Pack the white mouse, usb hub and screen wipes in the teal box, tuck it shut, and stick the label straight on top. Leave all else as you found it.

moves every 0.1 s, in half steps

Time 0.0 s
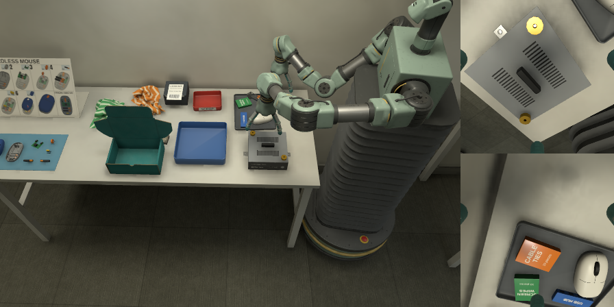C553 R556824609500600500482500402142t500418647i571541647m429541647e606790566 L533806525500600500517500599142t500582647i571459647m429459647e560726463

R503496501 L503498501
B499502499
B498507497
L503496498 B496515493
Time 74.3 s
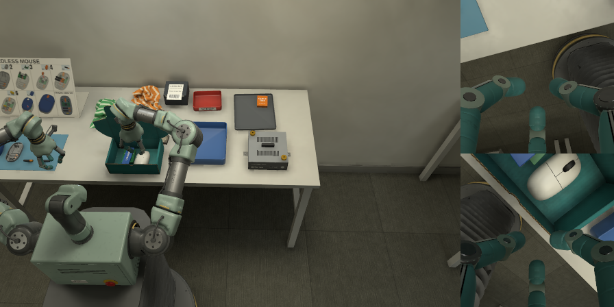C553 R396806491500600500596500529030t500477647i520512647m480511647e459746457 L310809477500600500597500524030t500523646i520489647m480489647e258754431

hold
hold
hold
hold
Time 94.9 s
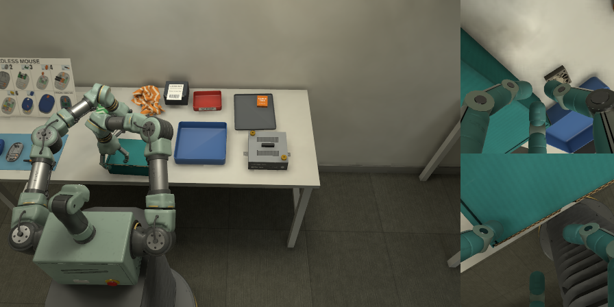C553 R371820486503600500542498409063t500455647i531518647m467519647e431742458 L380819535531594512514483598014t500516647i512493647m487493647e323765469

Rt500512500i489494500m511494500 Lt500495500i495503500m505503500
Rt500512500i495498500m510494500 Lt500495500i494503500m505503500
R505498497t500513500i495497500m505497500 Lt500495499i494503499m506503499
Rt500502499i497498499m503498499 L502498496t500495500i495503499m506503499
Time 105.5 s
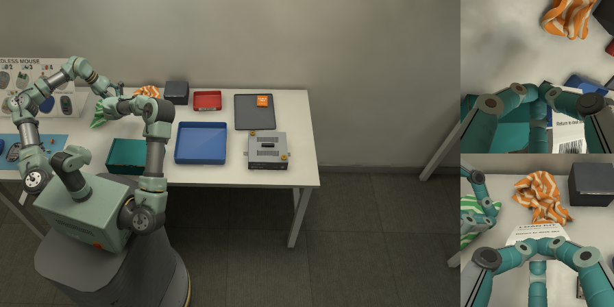C553 R381797549501564576586538467000t500494647i507503646m493505646e434729468 L361809567550587500543475587000t500509647i506497647m493497647e285766514

B487497497
B472495493
B458492489
B447490486
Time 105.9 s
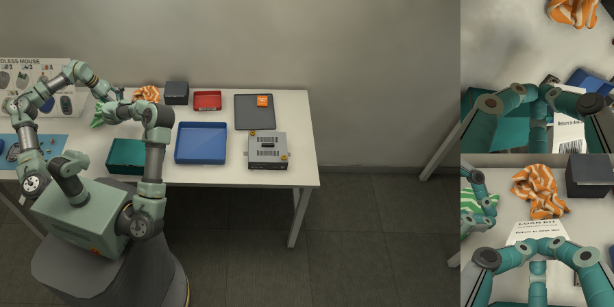C553 R382798540502565576586538465000t500494647i507503646m493505646e434728457 L363810558550587499544475586000t500509647i506497647m493497647e284766505

B440488485
B438488484
B441489484
B447490486
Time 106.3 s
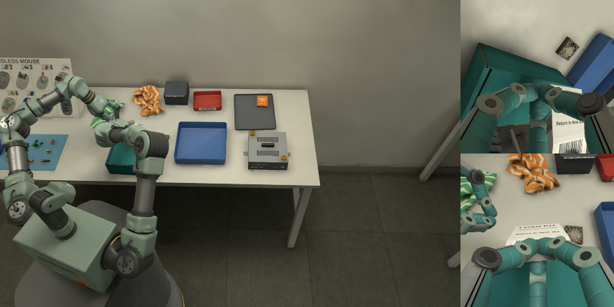C553 R384796512506564577584538462000t500494647i507503646m493505646e432729429 L365808531550587498548475584000t500509647i506497647m493497647e286766484

B456492489
B468494492
B483497495
hold
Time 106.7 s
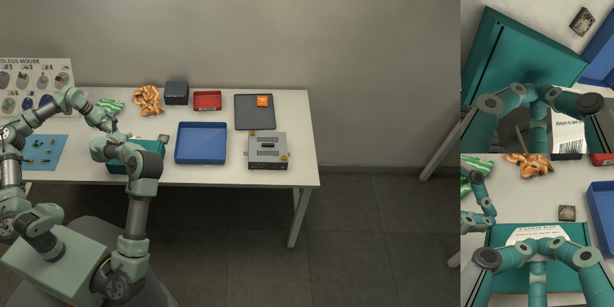C553 R384796498508564576583538460000t500494647i507503646m493505646e430729414 L366808517550587496550475583000t500509647i506497647m493497647e286766472

hold
hold
hold
hold
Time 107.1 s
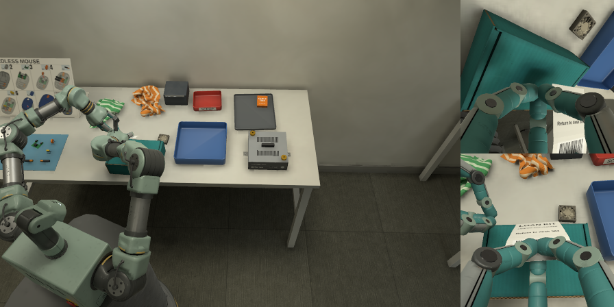C553 R385798500507565576583538459000t500494647i507503646m493505646e430729414 L367810519550587495550475583000t500509647i506497647m493497647e286766472

hold
hold
hold
hold
